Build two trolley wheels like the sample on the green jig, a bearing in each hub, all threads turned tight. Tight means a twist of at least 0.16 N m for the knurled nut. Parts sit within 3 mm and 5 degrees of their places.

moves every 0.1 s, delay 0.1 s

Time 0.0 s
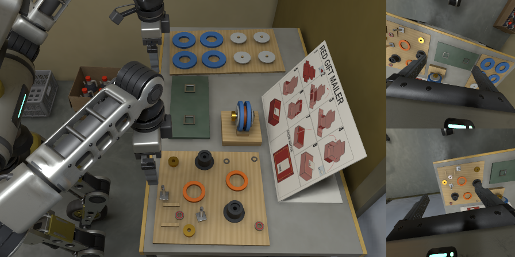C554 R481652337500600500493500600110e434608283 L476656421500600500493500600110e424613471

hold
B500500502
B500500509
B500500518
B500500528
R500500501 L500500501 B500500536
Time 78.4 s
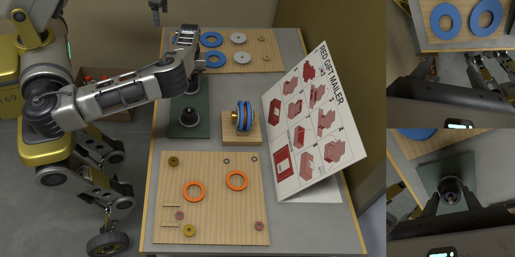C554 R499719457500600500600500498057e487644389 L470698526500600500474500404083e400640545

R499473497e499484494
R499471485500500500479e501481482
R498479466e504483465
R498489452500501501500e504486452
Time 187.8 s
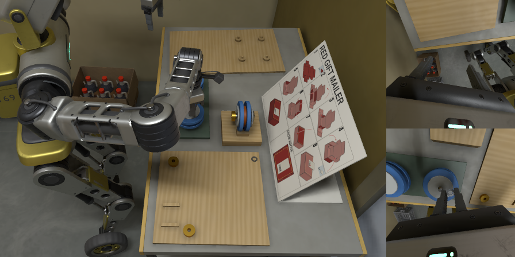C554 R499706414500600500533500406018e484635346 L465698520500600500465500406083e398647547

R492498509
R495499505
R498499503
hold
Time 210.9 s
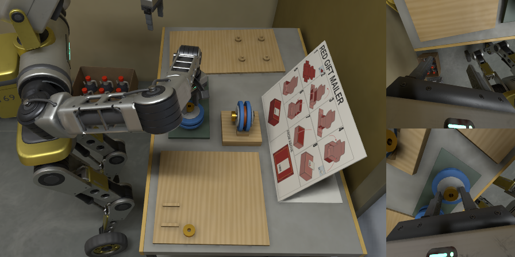C554 R499710420500600500435500424044e484632353 L465698520500600500465500406083e398647547

R500500500500445500500e501505498
R500500500500445500500
R500500500500444500500
R500500500500444500500
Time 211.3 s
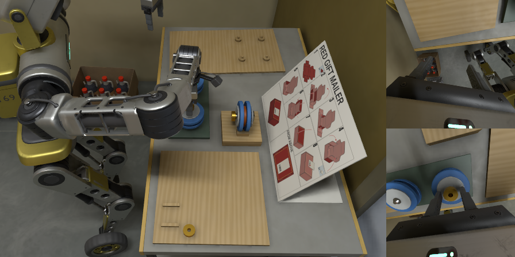C554 R499710420500600500512500401044e485634352 L465698520500600500465500406083e398647547

R500500500500444500500e501505499
R500500500500444500500
R500500500500444500500
R500500500500445500500
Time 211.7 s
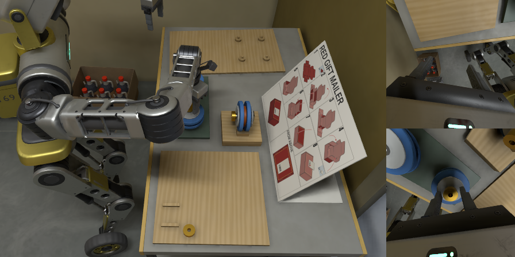C554 R499710420500600500581500442044e486637351 L465698520500600500465500406083e398647547

R500501500500445500500e500502498
R500500500500444500500
R500500500500444500500
R500500500500444500500
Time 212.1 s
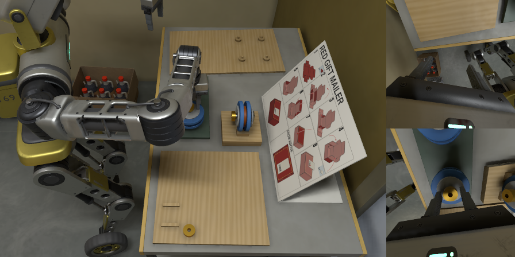C554 R499710420500600500598500520044e486639351 L465698520500600500465500406083e398647547

R500500500500445500500
R500500500500445500500e500502499
R500500500500444500500
R500500500500444500500
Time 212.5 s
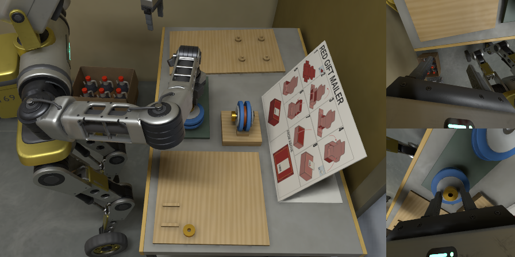C554 R499710420500600500553500585044e486641350 L465698520500600500465500406083e398647547

R500500500500444500500
R500500500500444500500
R500500500500444500500e500501499
R500500500500445500500
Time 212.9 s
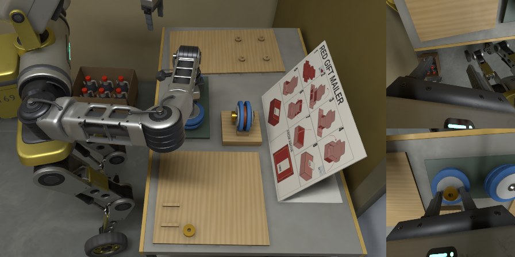C554 R499710420500600500473500596044e486643350 L465698520500600500465500406083e398647547

R500500500500445500500
R500500500500444500500
R500500500500456500500
R500500500500479500500
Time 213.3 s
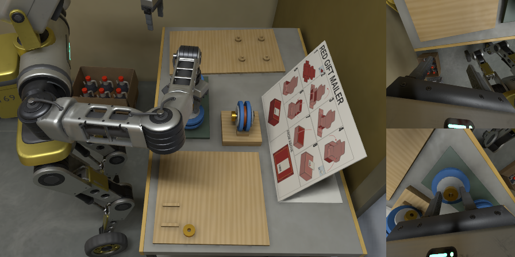C554 R499710420500600500412500547044e486644349 L465698520500600500465500406083e398647547

hold
hold
R500500500500500500485
hold
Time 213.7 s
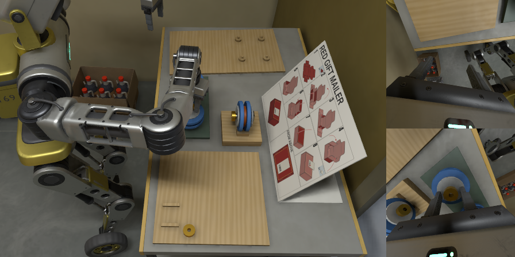C554 R499710420500600500408500538039e486645349 L465698520500600500465500406083e398647547

hold
hold
R500500500500512500494e500496502
R500500500500534500500
R500500500500550500500
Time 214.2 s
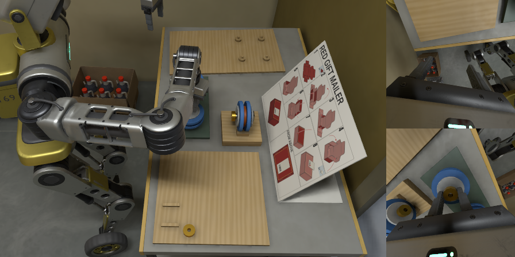C554 R499710420500600500410500544033e486644349 L465698520500600500465500406083e398647547

R500500500500556500500
R501500500500557500500e500496502
R501500500500556500500
R500500500500556500500
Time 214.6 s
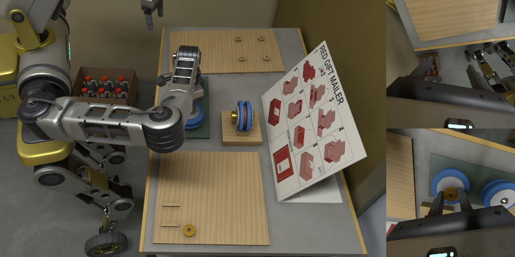C554 R499710420500600500467500594033e486643350 L465698520500600500465500406083e398647547

R500500500500556500500e499495501
R500500500500556500500
R500500500500556500500
R501500500500557500500
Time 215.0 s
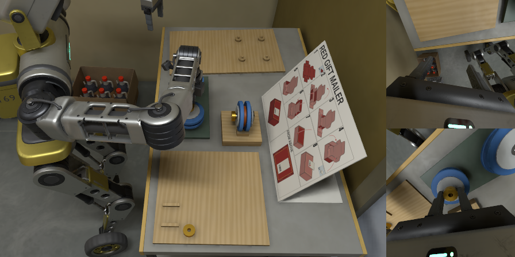C554 R499710420500600500547500588033e486641350 L465698520500600500465500406083e398647547

R501500500500557500500e499493500
R500500500500556500500
R500500500500556499500
R500500500500556499500
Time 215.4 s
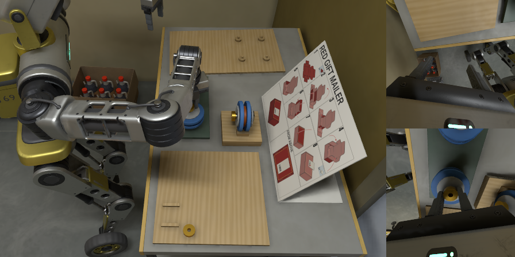C554 R499710420500600500597501525033e486639351 L465698520500600500465500406083e398647547

R501500500500556500500
R501500500500557500500e499494501
R501500500500557500500
R501500500500556499500
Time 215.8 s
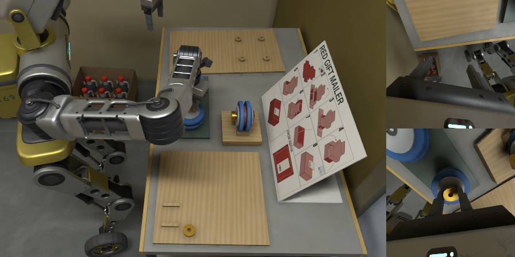C554 R499710420499600500584500445033e486638351 L465698520500600500465500406083e398647547

R500500500500556499500
R501500500500556499500e498491501
R501500500500556500500
R501500500500556500500
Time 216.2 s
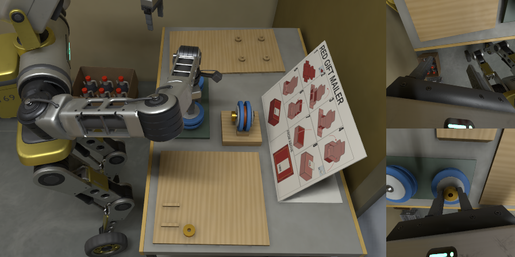C554 R499710420500600500516500401033e485635352 L465698520500600500465500406083e398647547

R501500500500557500500
R500500500500557500500
R500500500500556499500e498490504
R500500500500556499500
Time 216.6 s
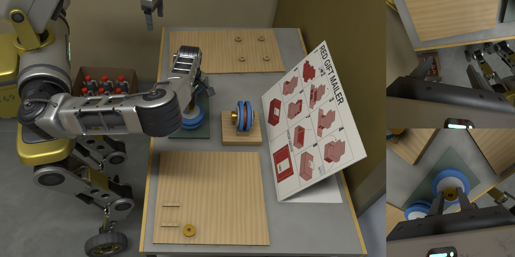C554 R499710420499600500438500422033e485633353 L465698520500600500465500406083e398647547

R501500500500556500500
R501500500500544500500
R501500500500522500500
hold
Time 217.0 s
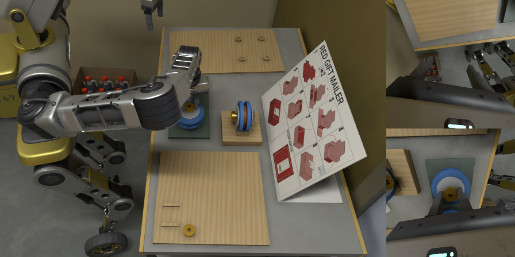C554 R499710420500600500401500486033e484630354 L465698520500600500465500406083e398647547

hold
R500500500500500500512
hold
hold
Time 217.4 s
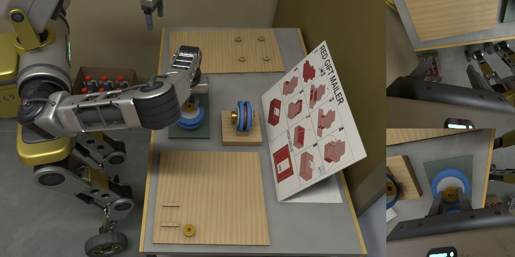C554 R499710420499600500400500492038e484629354 L465698520500600500465500406083e398647547

hold
R500500500500496499500
R500500500500478499500
R500500500500458500500
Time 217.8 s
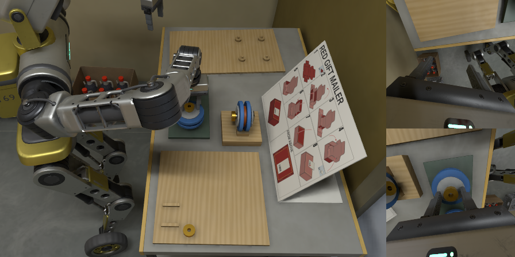C554 R499710420500600500401500490045e484629354 L465698520500600500465500406083e398647547

R500501500500448500500e501506498
R500500500500445500500
R500500500500445500500
R500500500500446500500
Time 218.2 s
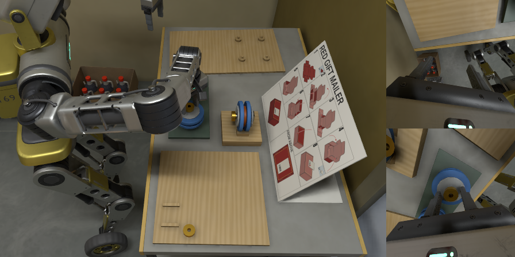C554 R499710420500600500431500428045e484632353 L465698520500600500465500406083e398647547

R500500500500446500500
R500500500500445500500e501504499
R500501500500445500500
R500500500500446500500
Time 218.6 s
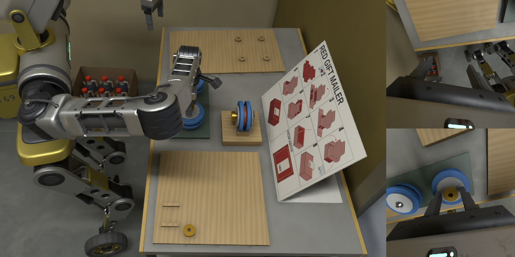C554 R499710420500600500504500400045e485635352 L465698520500600500465500406083e398647547

R500500500500446500500
R500500500500445500500
R500500500500445500500e500502497
R500500500500446500500
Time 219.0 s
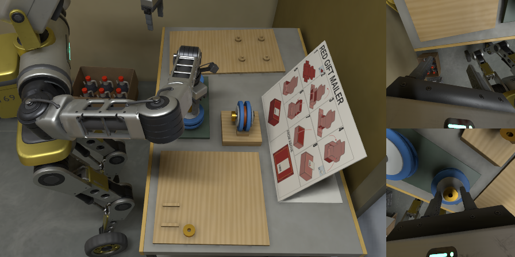C554 R499710420500600500575500434045e486638351 L465698520500600500465500406083e398647547

R500500500500446500500
R500500500500445500500
R500500500501445500500
R500500500500446500500e500502498
